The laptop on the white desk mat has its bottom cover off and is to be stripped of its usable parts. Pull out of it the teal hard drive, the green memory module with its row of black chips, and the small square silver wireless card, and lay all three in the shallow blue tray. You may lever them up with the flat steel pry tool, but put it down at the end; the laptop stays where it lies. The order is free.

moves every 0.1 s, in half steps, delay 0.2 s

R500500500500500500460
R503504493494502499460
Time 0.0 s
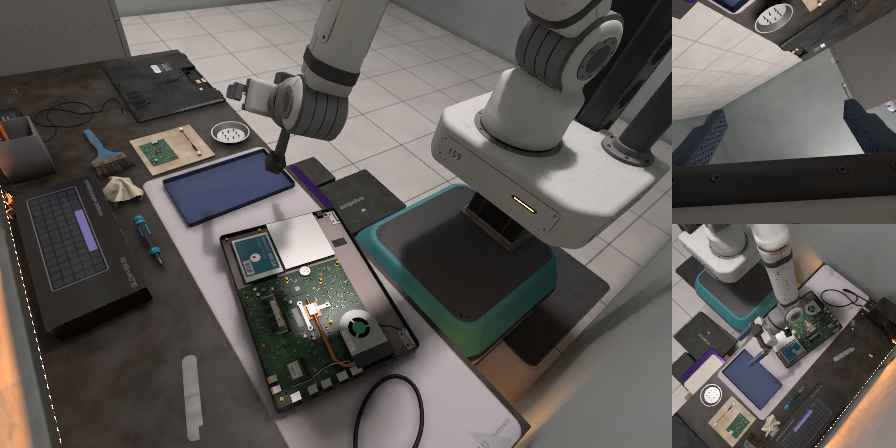C547 R477585402461546580409466475110e534472371

R508508480485506499460
R515516462473512499500
R520524447461516500460
R525532432451520500460
R531538418443524499460
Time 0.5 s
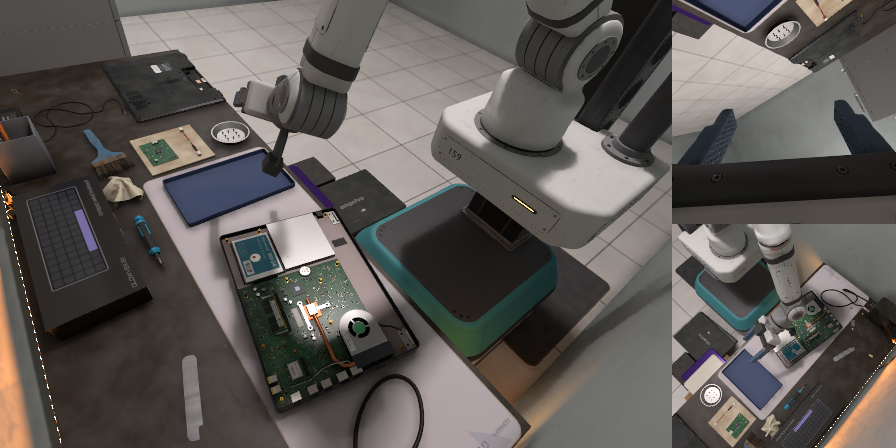C547 R479587396466556576408464485088e535471370

R531540408436528498463
R530540404434530499500
R530538402435532501500
R533538400437532500500
R532538396437534502500
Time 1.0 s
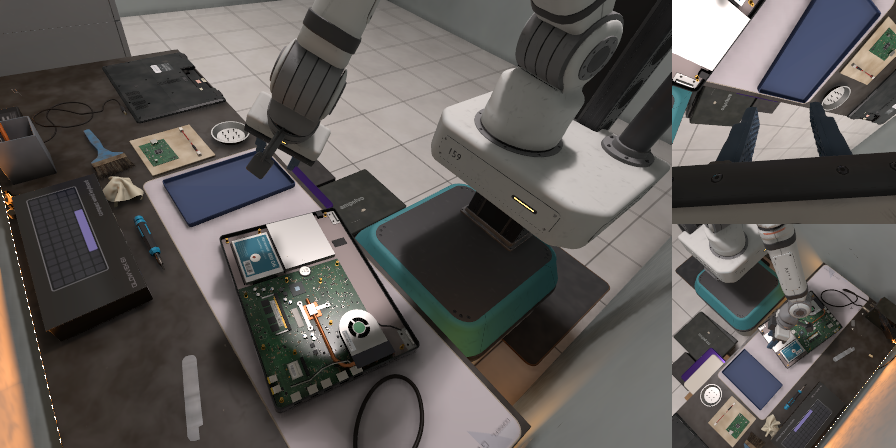C547 R486597375480587545409467524043e541466371

R533538391438534504500
R533538387440536506500
R532538386445538509500
R526532405457532509500
R519522439473520505500
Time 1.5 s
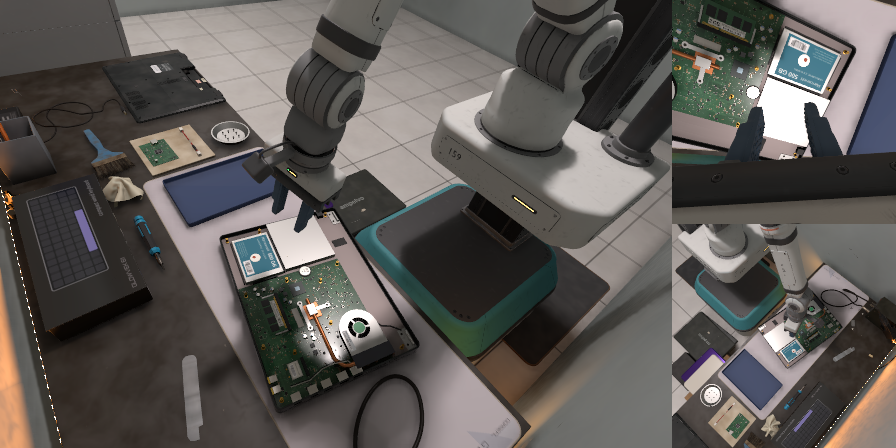C547 R493606347483599501424486563037e542466370

R511512465485512505500
R513510471489508504500
R514510467491508504500
R510512469491508504500
R508510470491510506500
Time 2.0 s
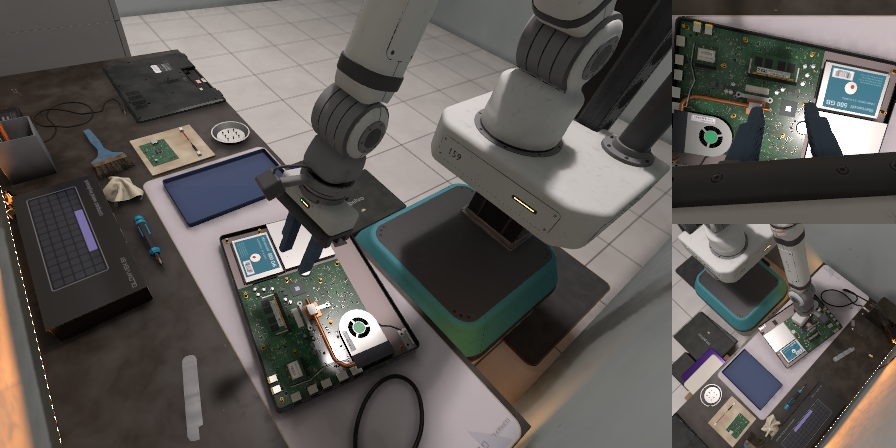C547 R497611334477596485435496576037e542468364

R511512463489512508500
R518520435484518513500
R523528410480524520500
R524530406480524524500
R521524418485522525500
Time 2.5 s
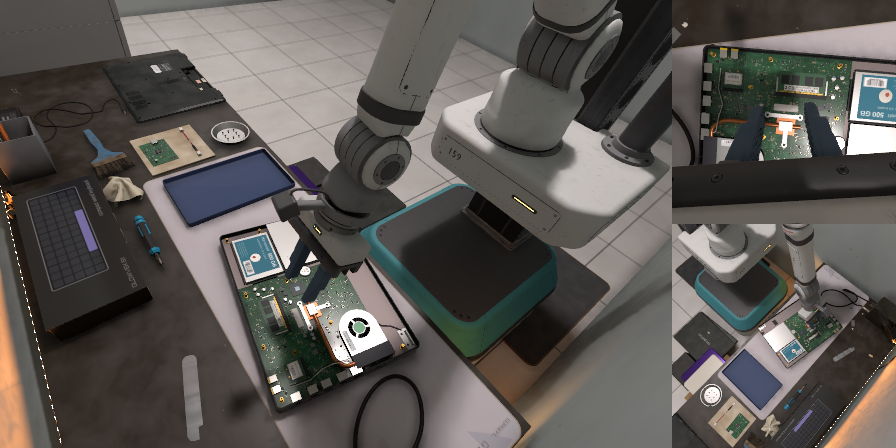C547 R499615322467592478444500583037e543472357

R515516440490516520500
R512510459495510515500
R506506480
R503502493498502502500
hold
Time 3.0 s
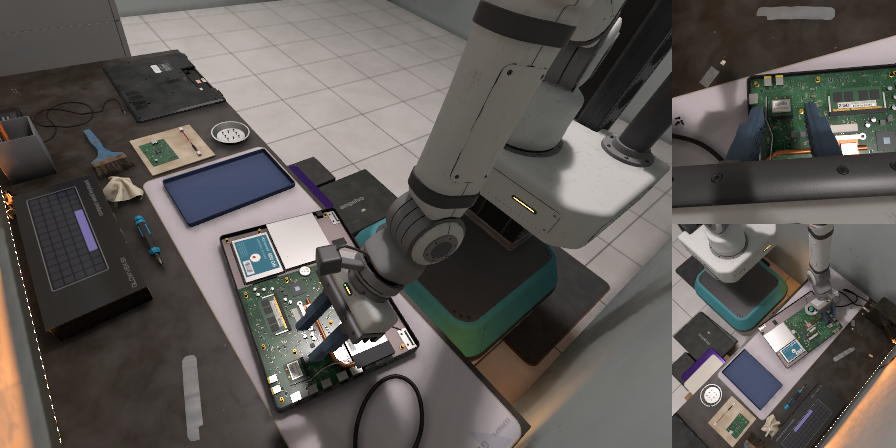C547 R503620306448582476457499590037e548481340

hold
R500502500
R493514495
R486528491
R479542488
R475548489
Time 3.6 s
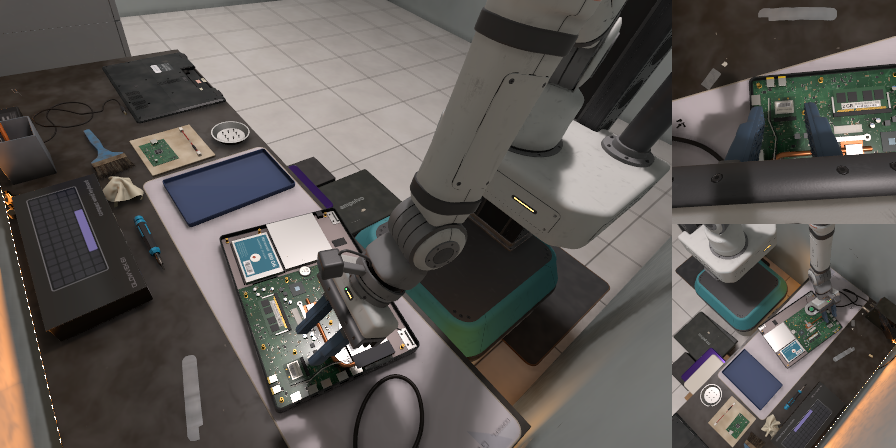C547 R503621305448582476458500591037e548482338

R480544490
R484534493498500500500
R493524495
R498520500
R500516498
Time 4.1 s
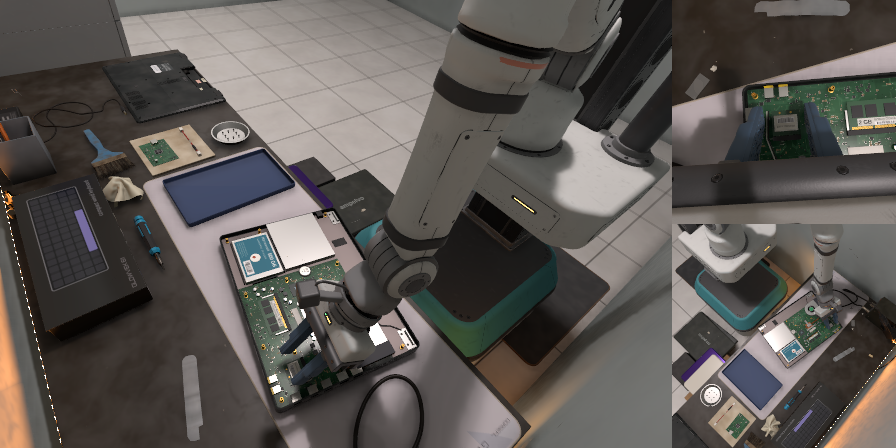C547 R498632302448582476458500591037e542492334

R500516500
hold
hold
R500500502500500500482
hold
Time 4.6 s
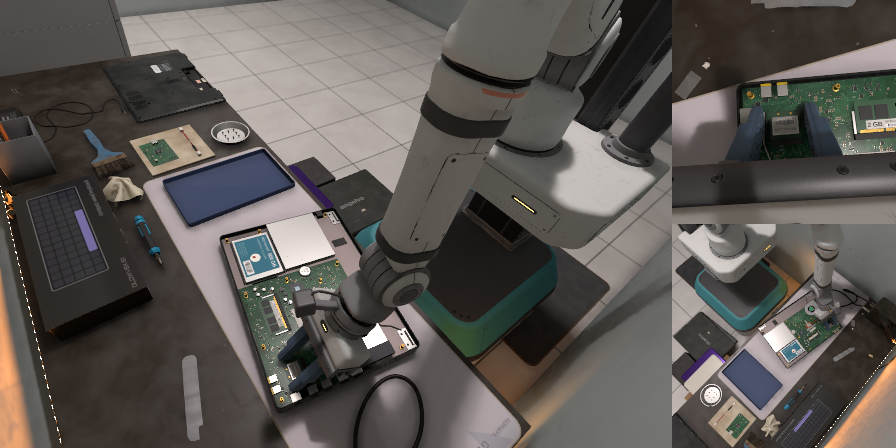C547 R497636302448582475458500591037e541496332

hold
hold
hold
hold
R500498500505500503500
R502498500509500504500
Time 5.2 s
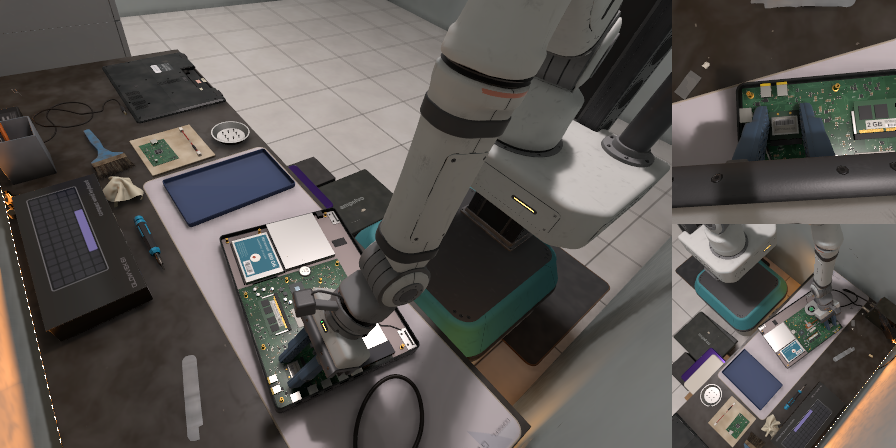C547 R497636302448582475458500591029e541496332

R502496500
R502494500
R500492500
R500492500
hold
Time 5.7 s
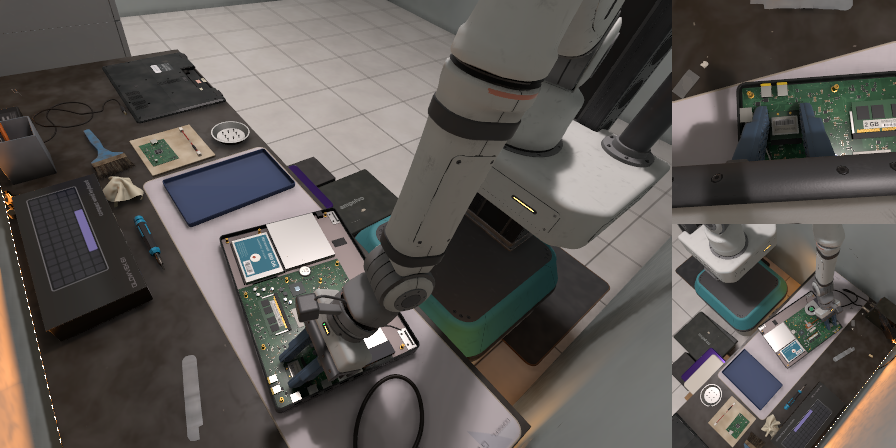C547 R497635302447582479458496591029e542496331

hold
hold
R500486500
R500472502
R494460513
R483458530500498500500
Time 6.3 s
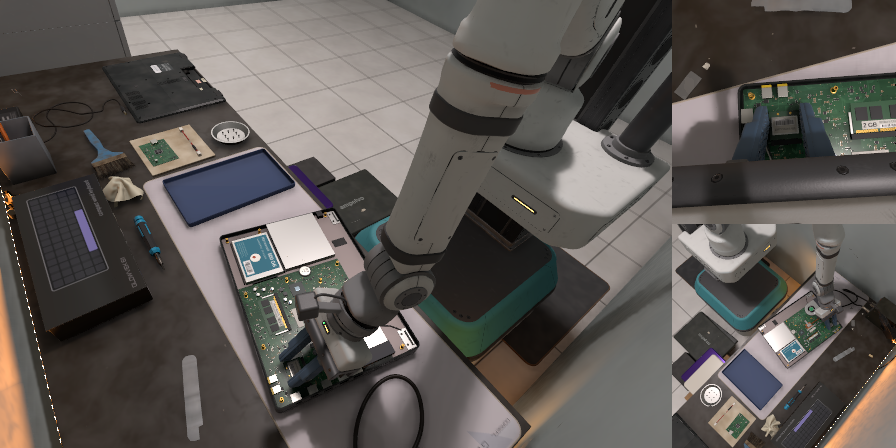C547 R497634302447582479458496591029e543495332

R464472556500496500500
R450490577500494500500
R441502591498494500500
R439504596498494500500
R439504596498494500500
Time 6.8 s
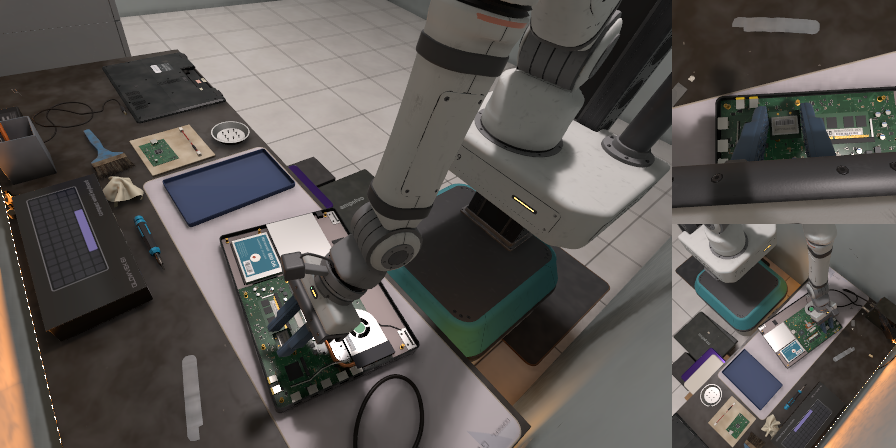C547 R491627312447582477455496589030e538488341

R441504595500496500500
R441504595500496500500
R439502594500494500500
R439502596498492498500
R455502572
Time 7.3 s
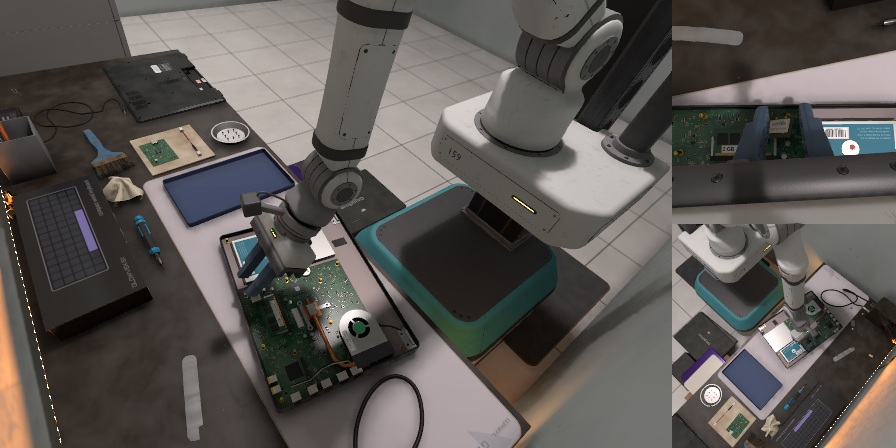C547 R476628335449582474451497587023e524488360

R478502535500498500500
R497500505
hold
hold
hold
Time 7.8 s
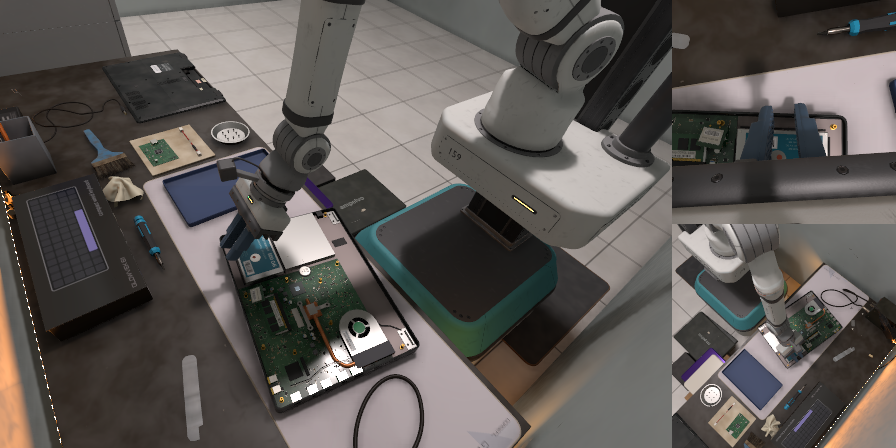C547 R467628349451582471448499585019e517489373

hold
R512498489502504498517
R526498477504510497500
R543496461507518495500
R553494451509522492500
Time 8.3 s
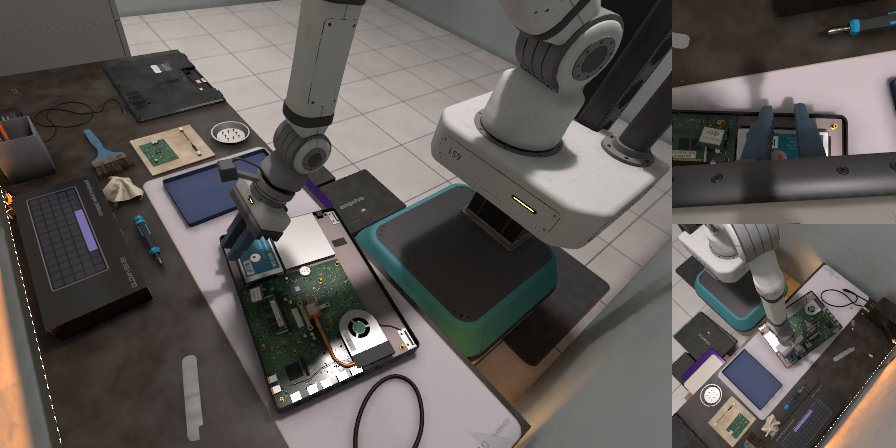C547 R468628349451582472449498586019e518489373

R559492448509524492500
R556494452507522493500
R544496463505518495500
R527496474504512497500
R514498489
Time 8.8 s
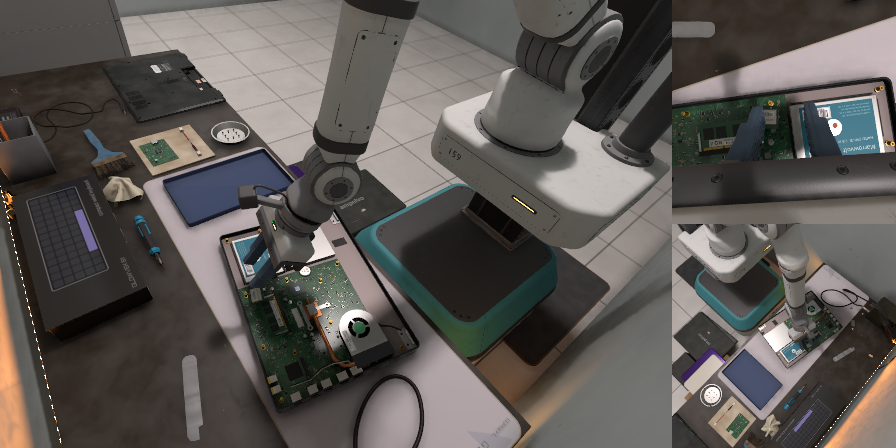C547 R480627337452587486464495593036e528485357

hold
hold
hold
R494514499502500498500
R487528498504500497500
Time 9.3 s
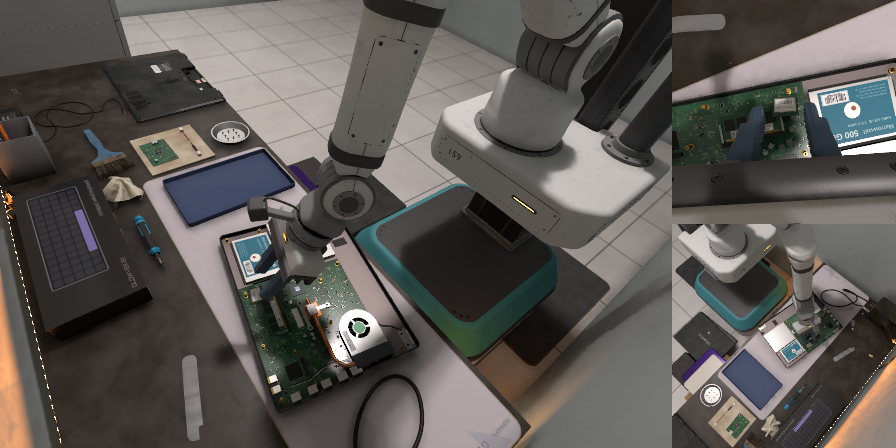C547 R484627334452587490469494595036e531485353

R486534501
R492526502502502500500
R498518500
R500514500
R500510500
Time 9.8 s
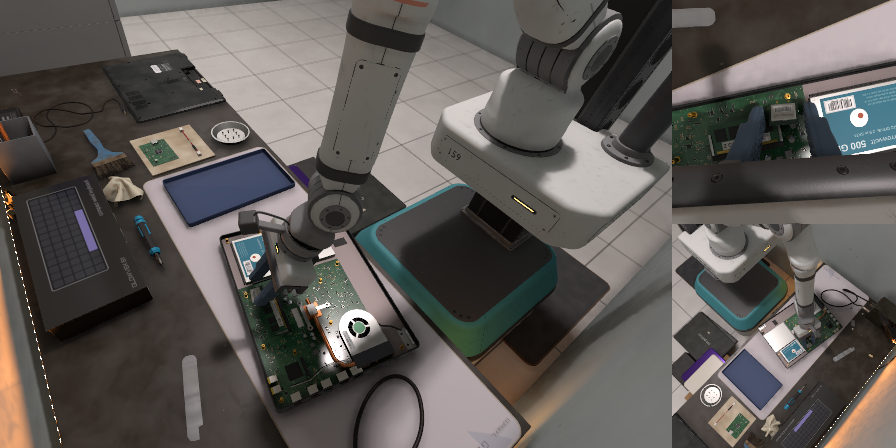C547 R481633334454588493470492595036e528490352

R500504502
hold
R500498502500500500483
hold
hold
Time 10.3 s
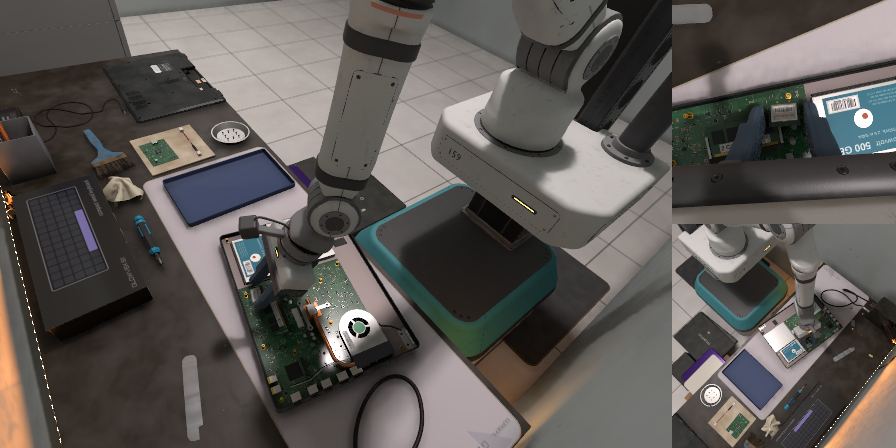C547 R481635334454588493470492595036e527492351

hold
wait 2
R502488500
R500474502
R494460513498498502500
R483458528496494503500
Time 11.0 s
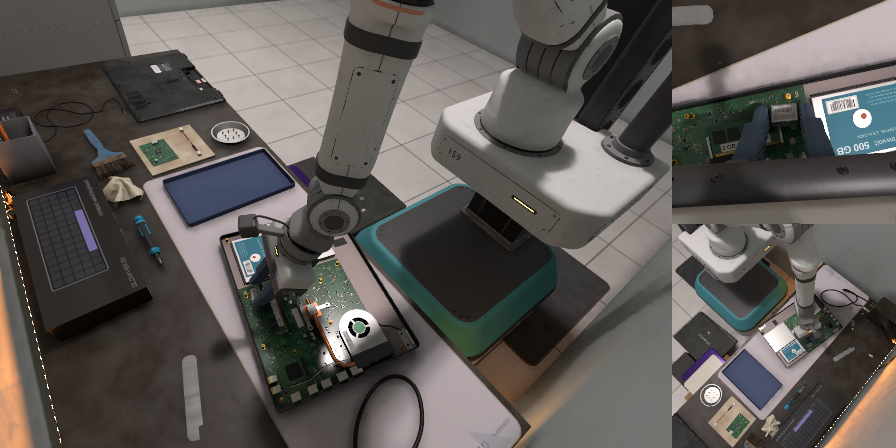C547 R481633334454588493470492595029e527491351

R464472554495490505500
R450492577493488507500
R441504591491486508500
R441506591491486508500
R439506592492486510500
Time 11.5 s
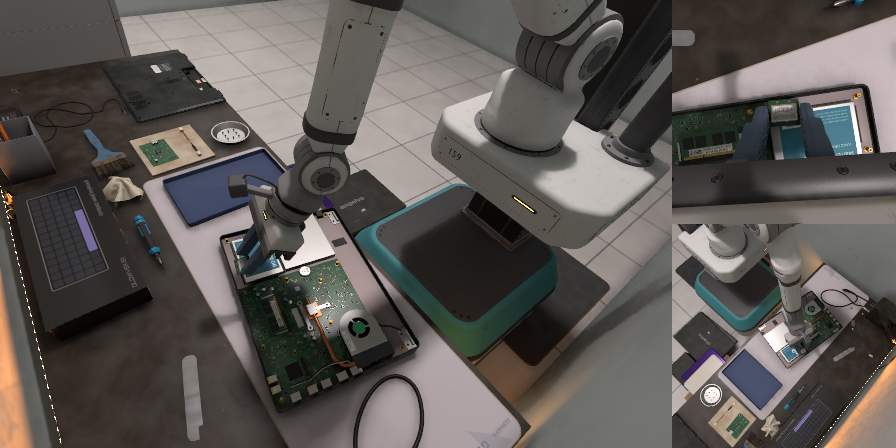C547 R473627346451586486463495593029e525486362

R441506591492484510500
R441504591492484510500
R441504591494484509500
R441504591494486509500
R440504589492486510500
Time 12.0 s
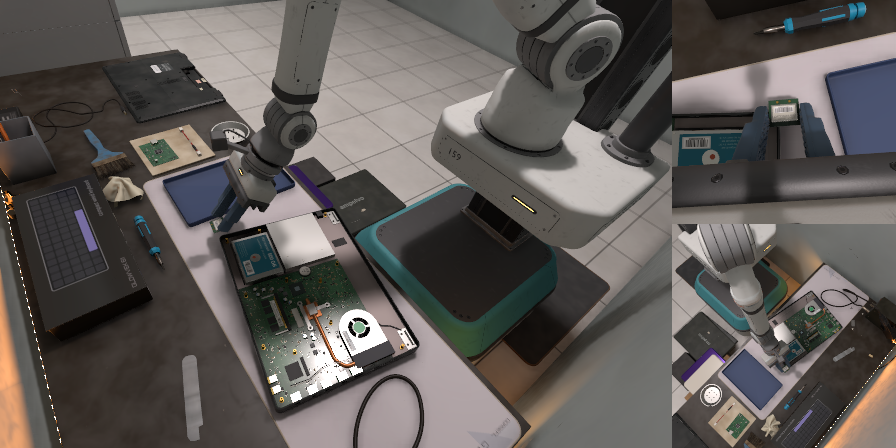C547 R458629369448581473452498588029e513490386

R447508582491486508500
R455514570493486507500
R472524544
R488528521
R497518505
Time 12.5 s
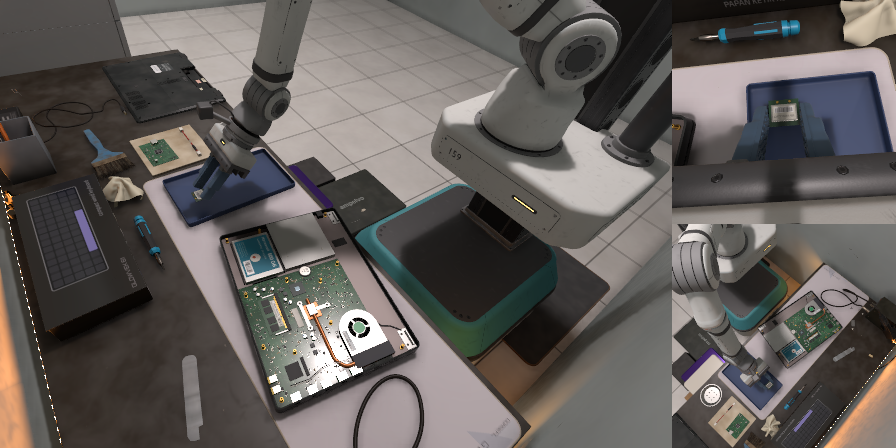C547 R445631389446575461441500581029e508498407

R500506502
hold
hold
hold
R502506498
R503514495
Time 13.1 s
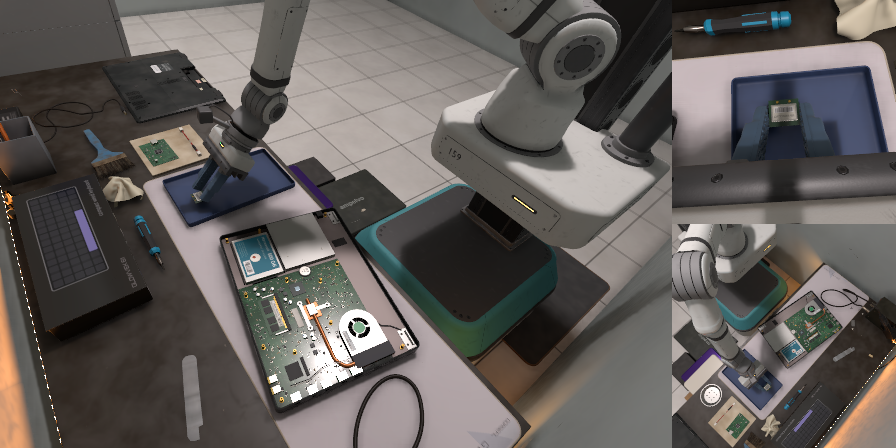C547 R444635390446575461441500581029e506502410

R505518495498500500500
R505516495
R504510497
R502504498500498500510
R500502500500498500507
